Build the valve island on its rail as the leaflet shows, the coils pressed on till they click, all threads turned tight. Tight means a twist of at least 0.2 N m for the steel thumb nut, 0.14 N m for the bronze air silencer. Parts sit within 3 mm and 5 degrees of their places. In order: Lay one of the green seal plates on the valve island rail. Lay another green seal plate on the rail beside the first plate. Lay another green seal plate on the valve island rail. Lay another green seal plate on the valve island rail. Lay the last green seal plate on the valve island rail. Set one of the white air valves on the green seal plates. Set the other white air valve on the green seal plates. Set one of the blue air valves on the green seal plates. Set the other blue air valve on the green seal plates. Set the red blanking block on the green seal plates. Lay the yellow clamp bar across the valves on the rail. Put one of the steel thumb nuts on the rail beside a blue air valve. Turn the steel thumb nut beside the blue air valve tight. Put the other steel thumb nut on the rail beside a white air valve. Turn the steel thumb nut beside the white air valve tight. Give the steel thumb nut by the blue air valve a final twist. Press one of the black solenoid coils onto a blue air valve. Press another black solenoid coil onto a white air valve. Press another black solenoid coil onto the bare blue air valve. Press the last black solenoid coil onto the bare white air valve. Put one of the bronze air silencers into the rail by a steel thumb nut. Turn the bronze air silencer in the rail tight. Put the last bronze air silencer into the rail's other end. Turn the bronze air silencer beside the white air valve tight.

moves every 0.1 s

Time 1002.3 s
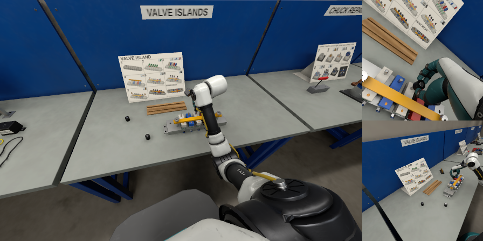C547 R526612377500600500477500597017t515532624i524564625m506564624r490542556l478542551e549619299 E477546

R499500498
R499503497500499499500
R499504497
R499503498500500500500
R499503499
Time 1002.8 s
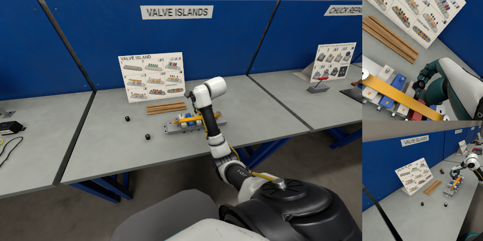C547 R526614376500600500477500597017t515532624i524564625m506564624r490542556l478542551e549620298 E477546

R500503499
hold
hold
hold
R499504498t503526489i498487496m500488495r500501500
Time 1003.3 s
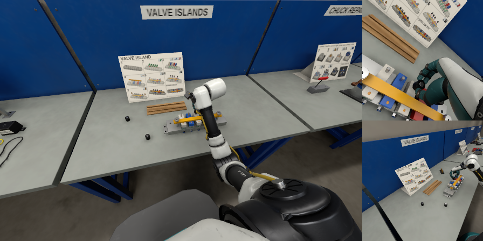C547 R526615376500600500477500597017t515532624i524564625m506564624r490542556l478542551e550620297 E477546

R499510498t504532485i497484494m500485493
R499512498t504534484i497482494m499484493
R499510499t503526489i497485495m499487495
R499509499t502522491i498487496m500489496
R499512499t503526489i497486495m501488495
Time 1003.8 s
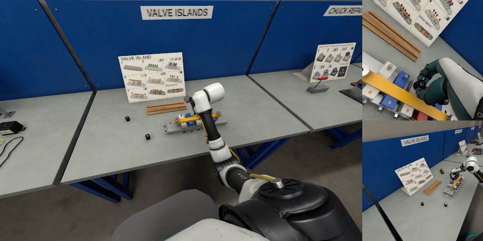C547 R526620377500600501477499597015t515533623i524563625m505563624r490543556l478542551e550622294 E477546

Rt503529487i497484494m500486494
R499510499t504533485i497483494m500485494
hold
Ri498484495
hold
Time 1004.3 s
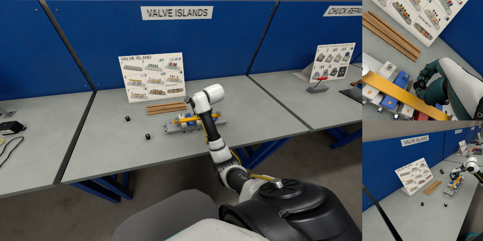C547 R526620377500600502477498597015t515533623i524562624m506563624r490543556l478542551e551622294 E477546

hold
R499505499
R499501499
R499498499
R499495498
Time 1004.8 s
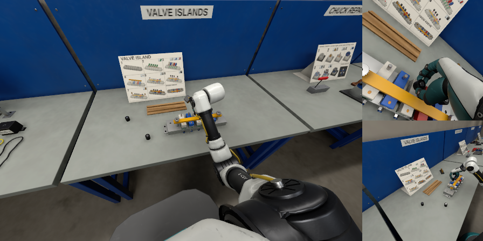C547 R526620376500600500477500597015t515533623i525563625m507563624r490543556l478542551e551622294 E477546

R499494498
Rt503527489i497487496m499487495r500501499
Ri497487495
Rt503530486i497484494m499485493
Rt503524490i497487496m499488495
R499497499t501509498i499496499m500496499
R499498499t500499500i500501500m500501500
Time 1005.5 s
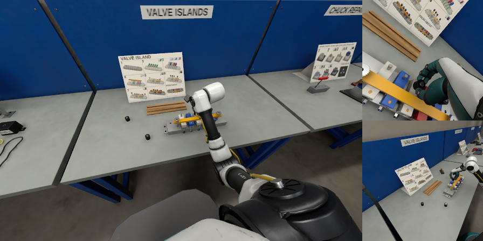C547 R526619376500600500477500597016t515532624i524564625m506564625r490544555l478542551e550622294 E477546

Rt500497500i500503500m501504500
Rt500496500i500505500m501505500
Rt500487500i500511500m501512500r500500503l500498504
Rt500489500i499508500m500509500r500499505l500499503
Rt500493500i499504500m500504500r500497507l501498506
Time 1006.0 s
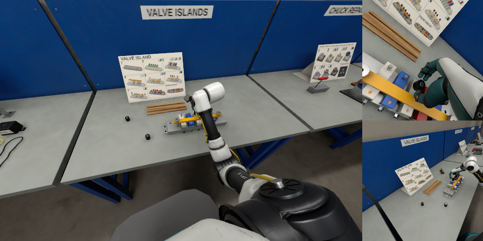C547 R526619376500600500477500597039t515521624i525574626m507575625r490543558l478541554e550622295 E477546

R500497499r500499504l500500503
R499487499r500497504l500500503
R499476499r500499503l500500502
R499471499r500499503
R500475498
